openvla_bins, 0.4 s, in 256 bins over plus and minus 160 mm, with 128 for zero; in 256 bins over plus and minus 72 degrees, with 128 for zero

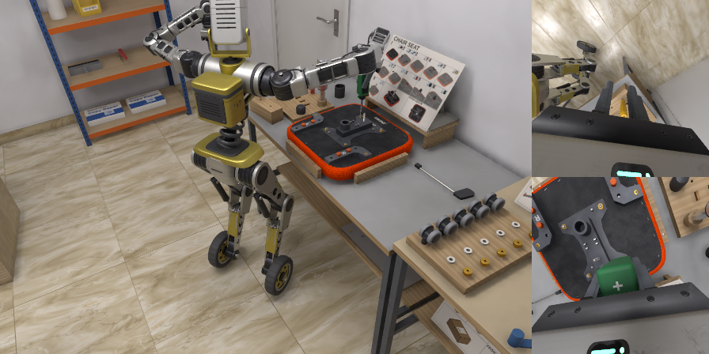R 419 -410 1887, -26 81 53, -28 -58 77, 42. L -247 -597 2059, 7 78 62, 38 -60 70, 26. Base. Camera 1127, -7 -78 -62

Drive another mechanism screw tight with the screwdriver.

128 128 128 128 128 128 74 128 128 128 128 128 128 60 128 128 128
